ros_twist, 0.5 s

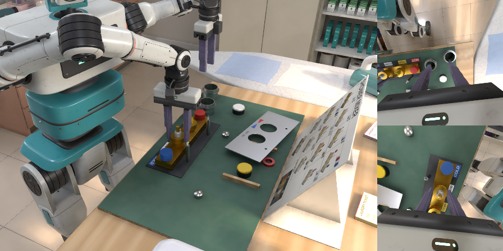R 346 121 71, 0 0 -100, -95 -32 0, 44. L 245 407 171, 0 0 -100, -20 98 0, 56. Base. Camera 944 -594 762, -50 65 -57, 79 62 0

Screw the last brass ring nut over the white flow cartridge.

right_twist: {linear: {x: 0.000, y: 0.000, z: 0.000}, angular: {x: 0.00, y: 0.00, z: -0.01}}
right_gripper: {position: 0.056}
left_twist: {linear: {x: 0.000, y: 0.000, z: 0.000}, angular: {x: 0.00, y: 0.00, z: 0.00}}
left_gripper: {position: 0.056}
cmd_vel: {linear: {x: 0.000, y: 0.000}, angular: {z: 0.000}}
